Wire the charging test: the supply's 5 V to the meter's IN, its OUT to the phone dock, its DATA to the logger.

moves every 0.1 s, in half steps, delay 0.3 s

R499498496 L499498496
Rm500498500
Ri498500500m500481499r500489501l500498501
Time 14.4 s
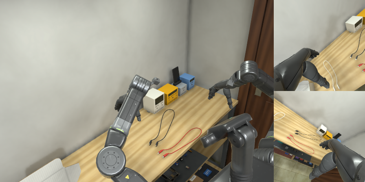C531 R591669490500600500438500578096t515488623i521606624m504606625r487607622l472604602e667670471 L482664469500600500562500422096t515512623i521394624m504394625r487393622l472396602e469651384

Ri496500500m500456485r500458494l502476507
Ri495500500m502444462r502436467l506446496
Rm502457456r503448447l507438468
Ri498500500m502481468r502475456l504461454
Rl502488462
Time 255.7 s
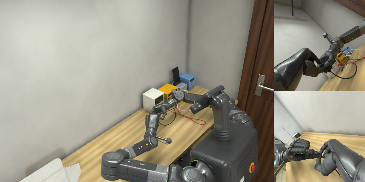C531 R514729535472541413405499530005t518532606i518558608m506544570r490540562l479540556e626724558 L514724534509547588485588455000t516464625i516445626m507455563r490457556l478458551e461697421

Rt501509495i503487493m500500497r500501497l500501498 Lt500497499i500503499
Ri503486492m500500497l500501498 Lt500501500i500499500
Li499499500
Ri498487492m500501498r500501499l500501499 Lt501502500i500499500
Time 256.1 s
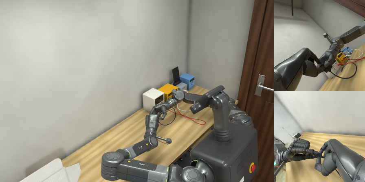C531 R514729535472541413405499530004t518532607i518558608m507544567r490540559l479540553e626724558 L514724534509547588485588455000t516464625i516445626m507455563r490457556l478458551e461697421

R500496498 Lt501502500i500498500
Lt500506500i499494500m500500502r500501501l500501501
Rr499501499 Lt499509500i499489499m500502504r500500503
Lt499507500i499489498m500501507r500501504l501502505
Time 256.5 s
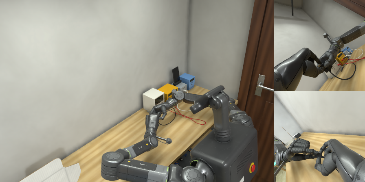C531 R514729535472541413405499530004t518532606i520558608m507544564r490541557l478541552e626724558 L514724534509547588485588455001t516465625i516443626m507455563r490457556l478458551e461697421

Li500494499m500500504r500501503l501501504
Rt504508495r500501499 Li500499500m500500503r500502506l501501506
Li500502501m500500502
L499496494r500501504l500501504
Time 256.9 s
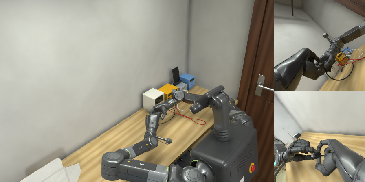C531 R513729535472541413405499530003t516533606i527557608m507545563r490542556l478542551e626724558 L514724534509547588485588455014t515474625i515431625m507457568r490458559l478460554e461697421

Rt504508495i494487491 L498484478m500500502r500500502
R504498501 L496474464498498498500m500500502r500500502
R517498517502508498500 L493472471485492496500m500500502
R533498539506516497500 L494480489474486492500m499500502e510422496
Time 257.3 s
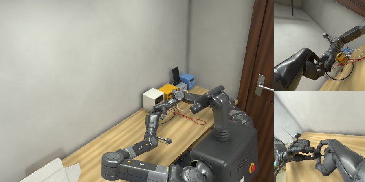C531 R514729536472541413405499530003t517533606i527557608m507545563r490543556l478542551e626724558 L514724534509547588485588455015t515474625i515432626m507457570r490459564l479461558e461697421

R553498558510526496500 L497486505468484491500m499500502e524412520
R565500568510532496500t503508495i498486492e586466491 L498492514466482490500e531410527
R570500573509536494500 L497494519467482487500e538416534
R572498573511536494500 L496496521469482485500
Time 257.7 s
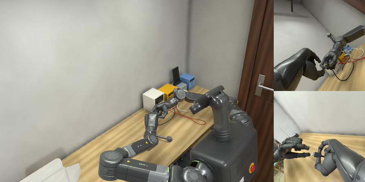C531 R516729540468543416406500535004t518533606i523558608m507545563r490543556l478542551e631723557 L512720529506554584490584446015t515474625i515432626m507457572r490459566l478461560e461688417

R571500571511536492500 L496500523469482485500
R571502571511536492500 L496500525469482483500
R572502573509536492500 L497502529470482481500
R571502571508536490500 L495504529472482480500e560438540
